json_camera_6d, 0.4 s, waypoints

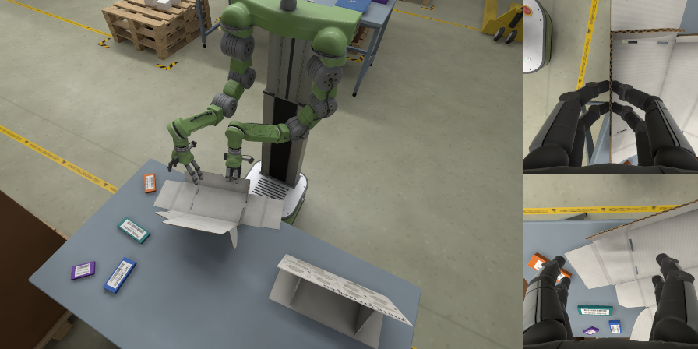R -353 -5 1291, -10 69 72, 89 39 -25, 126, tips 19 -74 146, 18 74 147, -18 74 147, -18 -74 147. L -135 26 1337, -10 84 54, -19 51 -84, 0, tips 18 6 145, 18 -6 145, -18 -6 146, -18 7 146. Base. Camera 1959, 2 -59 -80
{"right": {"position": [-0.353, -0.005, 1.291], "rotation": [0.452, -0.611, 0.650, 0.886, 0.391, -0.248], "gripper": 0.126, "thumb": [0.019, -0.074, 0.146], "index": [0.018, 0.074, 0.147], "middle": [-0.018, 0.074, 0.147], "ring": [-0.018, -0.074, 0.147]}, "left": {"position": [-0.135, 0.026, 1.337], "rotation": [0.978, 0.181, -0.106, -0.186, 0.514, -0.837], "gripper": 0.000, "thumb": [0.018, 0.006, 0.145], "index": [0.018, -0.006, 0.145], "middle": [-0.018, -0.006, 0.146], "ring": [-0.018, 0.007, 0.146]}, "base": [0.000, 0.000, 0.000]}

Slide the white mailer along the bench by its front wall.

{"right": {"position": [-0.353, -0.005, 1.290], "rotation": [0.452, -0.611, 0.650, 0.886, 0.391, -0.248], "gripper": 0.126, "thumb": [0.019, -0.074, 0.146], "index": [0.018, 0.074, 0.147], "middle": [-0.018, 0.074, 0.147], "ring": [-0.018, -0.074, 0.147]}, "left": {"position": [-0.116, 0.035, 1.332], "rotation": [0.957, 0.244, -0.155, -0.261, 0.500, -0.826], "gripper": 0.000, "thumb": [0.018, -0.019, 0.129], "index": [0.018, 0.028, 0.121], "middle": [-0.018, 0.029, 0.121], "ring": [-0.018, -0.028, 0.121]}, "base": [0.000, 0.000, 0.000]}
